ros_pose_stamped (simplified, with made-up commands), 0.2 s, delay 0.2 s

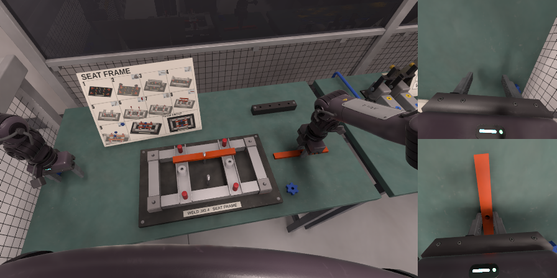R 566 -355 -6, 0 0 -100, -98 -19 0, 24. L 397 508 45, 0 0 -100, -28 96 0, 66. Base. Head 3 56. Camera 128 5 710, 56 2 -83, 4 -100 0
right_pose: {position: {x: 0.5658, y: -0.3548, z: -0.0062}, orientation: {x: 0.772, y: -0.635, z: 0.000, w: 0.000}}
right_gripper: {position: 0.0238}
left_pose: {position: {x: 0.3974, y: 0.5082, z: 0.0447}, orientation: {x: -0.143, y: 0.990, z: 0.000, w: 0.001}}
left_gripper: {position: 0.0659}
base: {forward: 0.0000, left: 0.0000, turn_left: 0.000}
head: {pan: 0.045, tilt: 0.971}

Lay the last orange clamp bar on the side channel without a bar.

right_pose: {position: {x: 0.5666, y: -0.3554, z: 0.0155}, orientation: {x: 0.772, y: -0.635, z: 0.000, w: 0.001}}
right_gripper: {position: 0.0000}
left_pose: {position: {x: 0.3978, y: 0.5080, z: 0.0446}, orientation: {x: -0.143, y: 0.990, z: 0.000, w: 0.001}}
base: {forward: 0.0001, left: 0.0001, turn_left: 0.000}
